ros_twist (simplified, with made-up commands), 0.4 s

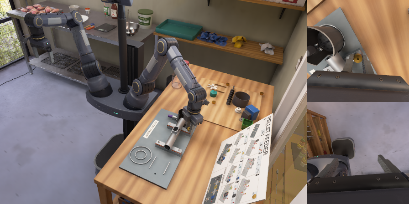R 298 -341 249, 0 0 -100, 0 -100 0, 110. L 245 579 60, 2 -1 -100, 56 83 0, 23. Base. Camera 1114 738 910, -72 -31 -62, -44 90 5

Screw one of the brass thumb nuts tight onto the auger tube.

right_twist: {linear: {x: 0.000, y: 0.000, z: 0.000}, angular: {x: 0.00, y: 0.00, z: 0.00}}
right_gripper: {position: 0.110}
left_twist: {linear: {x: 0.000, y: 0.000, z: 0.000}, angular: {x: 0.00, y: 0.00, z: 0.07}}
left_gripper: {position: 0.013}
cmd_vel: {linear: {x: 0.000, y: 0.000}, angular: {z: 0.000}}
